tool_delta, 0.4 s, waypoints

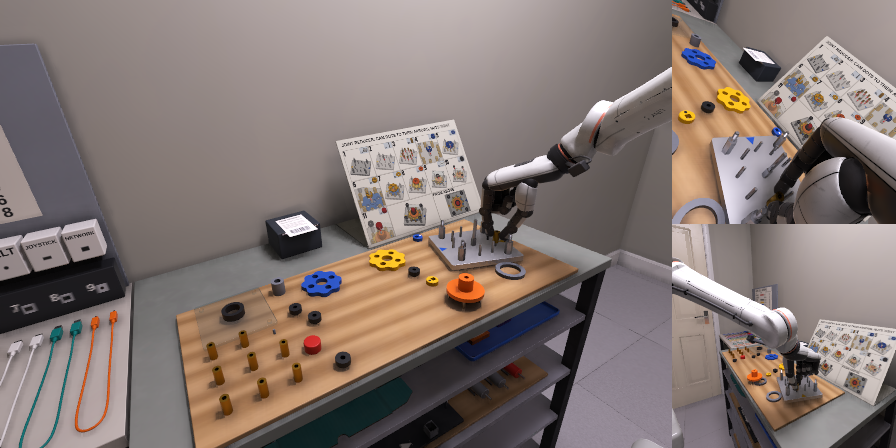R 351 388 745, -10 99 5, -77 -11 63, 0, tips 21 50 177, 23 79 179, 9 63 92, -14 60 82, -31 58 74. Base. Camera 1257, -3 42 91, 100 8 0

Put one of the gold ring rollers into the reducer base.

R500499510500500500499t501506499i501493498m500500500r500500500l501500500 B500500500
